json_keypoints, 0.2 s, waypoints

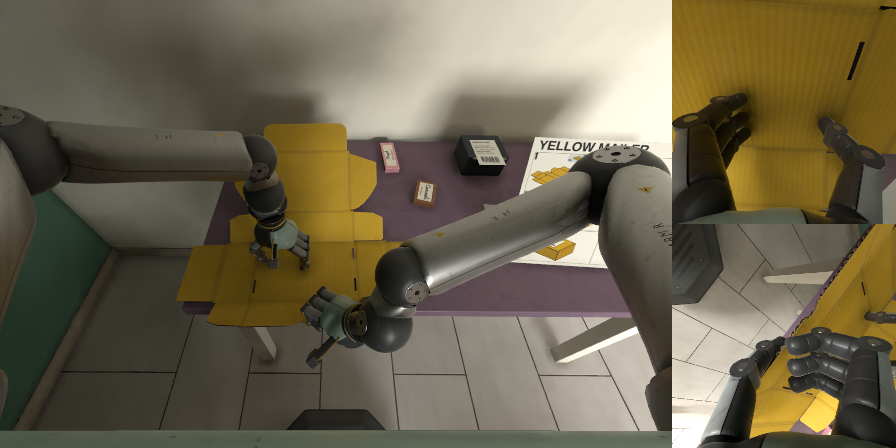R 351 20 39, 31 37 -87, 57 66 49, 0, tips 0 -4 147, 23 11 108, 0 12 108, -23 11 109. L 518 130 21, 0 -1 -100, -1 100 -1, 79, tips 0 49 145, 23 -48 146, 0 -47 146, -23 -48 146. Base. Head 0 52. Camera 128 0 660, 61 0 -79, 0 -100 0
{"right": {"points": [313.5, -24.9, 144.2, 345.6, 13.4, 34.6, 356.9, 26.6, 44.4], "thumb": [0.0, -4.3, 146.8], "index": [23.0, 11.2, 108.2], "middle": [0.0, 11.5, 108.2], "ring": [-23.0, 11.2, 108.6]}, "left": {"points": [518.0, 131.0, 140.7, 517.9, 179.2, 20.1, 518.6, 80.0, 21.4], "thumb": [0.0, 49.5, 144.6], "index": [23.0, -48.2, 146.0], "middle": [0.0, -47.5, 146.3], "ring": [-23.0, -47.6, 146.4]}, "base": [0.0, 0.0, 0.000], "head": [0.000, 0.909]}

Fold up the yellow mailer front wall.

{"right": {"points": [337.4, -29.2, 167.3, 369.1, 12.9, 59.0, 379.4, 26.6, 69.2], "thumb": [0.0, 0.7, 145.0], "index": [23.0, 11.3, 108.1], "middle": [0.0, 11.4, 108.1], "ring": [-23.0, 11.3, 109.0]}, "left": {"points": [516.3, 132.4, 133.1, 516.6, 180.4, 12.4, 517.0, 81.2, 13.8], "thumb": [0.0, 49.3, 144.4], "index": [23.0, -48.0, 146.7], "middle": [0.0, -47.7, 146.3], "ring": [-23.0, -46.6, 146.4]}, "base": [0.1, -0.2, 0.000]}
